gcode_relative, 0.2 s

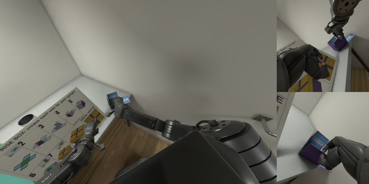R 555 -61 68, 33 -1 -94, 94 -10 33, 0, tips 15 32 90, 16 42 92, 6 37 54, -8 34 49, -18 33 44. L 428 97 100, 45 -13 -88, -85 25 -47, 12, tips 14 -22 91, 14 -57 92, 5 -36 62, -8 -34 55, -18 -33 50. Base. Head -26 49. Camera 122 -33 666, 59 -29 -75, -44 -90 0

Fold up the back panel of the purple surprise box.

T1 G91 G1 X0.3 Y2.6 Z-0.6 A0.0 B-0.2 C-1.9 S0.0
T2 G91 G1 X-0.5 Y0.3 Z0.1 A0.0 B0.0 C0.0 S12.5
